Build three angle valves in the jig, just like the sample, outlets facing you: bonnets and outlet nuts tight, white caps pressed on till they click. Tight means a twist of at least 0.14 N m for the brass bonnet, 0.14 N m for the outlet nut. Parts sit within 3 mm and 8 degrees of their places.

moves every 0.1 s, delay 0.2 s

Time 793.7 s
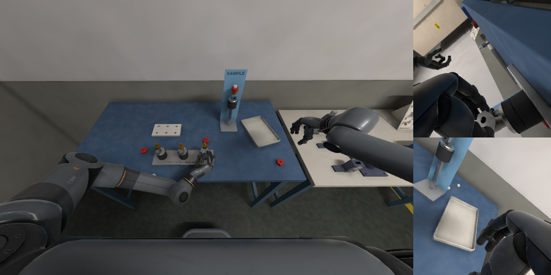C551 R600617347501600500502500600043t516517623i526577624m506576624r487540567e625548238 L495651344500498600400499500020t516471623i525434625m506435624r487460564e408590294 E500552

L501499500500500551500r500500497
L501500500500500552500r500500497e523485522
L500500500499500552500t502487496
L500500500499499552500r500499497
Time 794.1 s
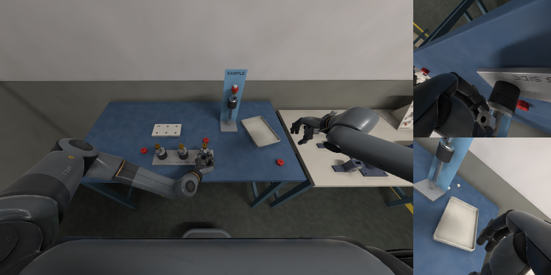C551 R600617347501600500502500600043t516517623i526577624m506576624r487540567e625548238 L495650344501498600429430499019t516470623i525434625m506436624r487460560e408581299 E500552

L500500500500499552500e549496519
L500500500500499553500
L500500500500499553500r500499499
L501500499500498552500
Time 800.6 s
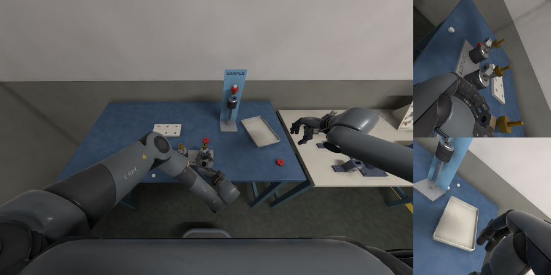C551 R600617347501600500502500600043t516517623i526577624m506576624r487540567e625548238 L495651345502501600591459499019t517470623i525434625m506437624r487458557e458583306 E500552

L500499499t501491498i499507498m500503499r500499499
Lt500497500i500502500m500501500r500499500
L499499498t500501500i500499500m500499500r500501500
L499499498500500496500t500501500i500498500m500499500r500501501
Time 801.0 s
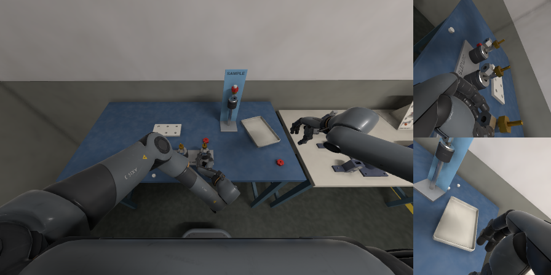C551 R600617347501600500502500600043t516517623i526577624m506576624r487540567e625548238 L495651345501500600591459499019t517470623i525434625m506436624r486458557e458583305 E500552

L499499497500500478500t500502500i500498500m500498500
L500500495500500459500t500502500i500498500m500498500
L500500495500500451500t500506500i500495500m500494500r500500502
L499500496500500449500m500494500r500501505
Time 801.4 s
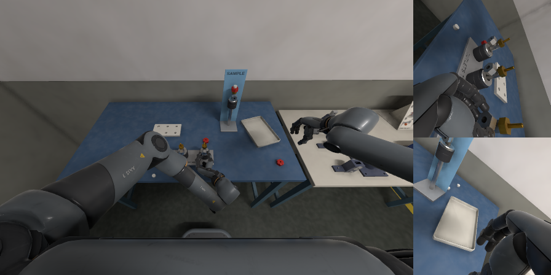C551 R600617347501600500502500600043t516517623i526577624m506576624r487540567e625548238 L495651344501500600584446499023t517473623i525432625m506434624r487458557e455582307 E500552

L499499497500500448500m500495500r500502506e451489503
L499499499501501448500t500502500r500501505
L500500500501501448500r500500504
L500501500500501449500t500501500r500500503
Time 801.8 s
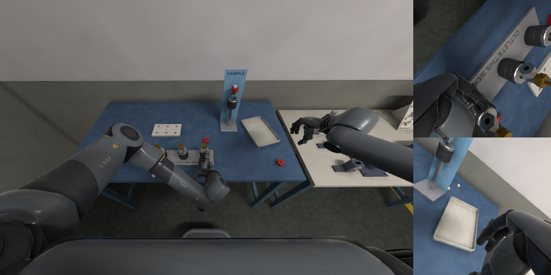C551 R600617347501600500502500600043t516517623i526577624m506576624r487540567e625548238 L495651342501500600524403500034t517478623i526427625m506428624r487459562e435578310 E500552

L499500500500501449500e455505480
L498501499501501448500
L499501500501502448500e471512477
L499502500501502449500
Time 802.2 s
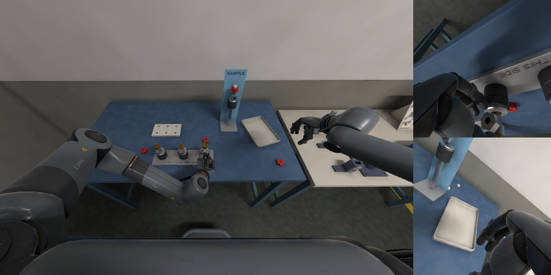C551 R600617347501600500502500600043t516517623i526577624m506576624r487540567e625548238 L495650342500499600448415499035t517479623i526427625m506427624r487460566e414578304 E500552

L499503502501501449500e495517486
L499503504501501449500
L500501505502501449500e514524491
L500502503501501452500e520526491
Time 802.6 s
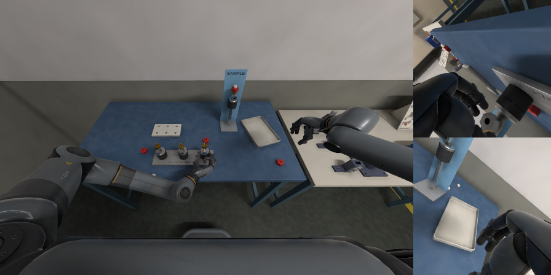C551 R600617347501600500502500600043t516517623i526577624m506576624r487540567e626547238 L495650343499499600403476499036t517479623i526427625m506427624r487460566e406585295 E500552

L501501501501502470500
L501500500501501490500
L500500500
hold
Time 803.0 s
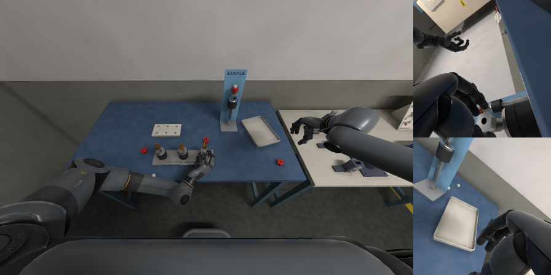C551 R600617347501600500502500600043t516517623i526577624m506576624r487540567e625547238 L495651344500498600408539501036t517479623i526427625m506427624r487460566e412594292 E500552

hold
hold
Lt500495500i499506499m500505500
L500500501t500490500m500510500
Lt500496500i499506500m500505500
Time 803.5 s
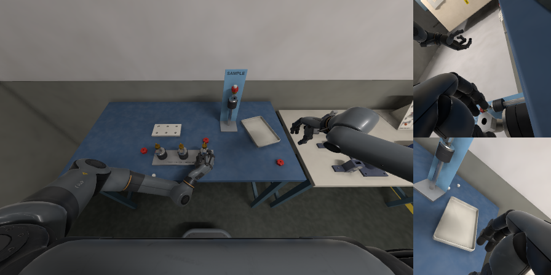C551 R600617347501600500502500600043t516517623i526577624m506576624r487540567e625548238 L495651344500498600408540501035t517479623i526427625m506427624r487460566e412595291 E500552

Lt500497500i500504500m500505500
Lt500503500i500504500m500501500
L500500500500500503500t501498500i500501500
L500500500500500522500t501493498i500502499m500502499r500500498
